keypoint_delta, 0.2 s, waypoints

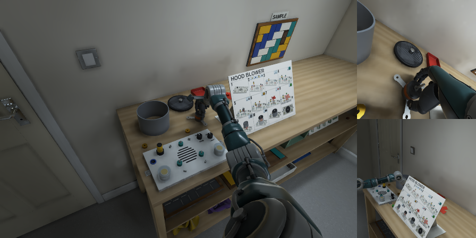R 115 571 722, -1 100 3, -19 -3 98, 52, tips 15 13 124, 23 80 125, 6 81 126, -10 40 66, -21 39 59. Base. Head -46 40. Camera 1493, 0 65 76, 100 0 0

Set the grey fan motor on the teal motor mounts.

R500505500501501496499500505t500500500i500500500r500500500l500500500 B500500500
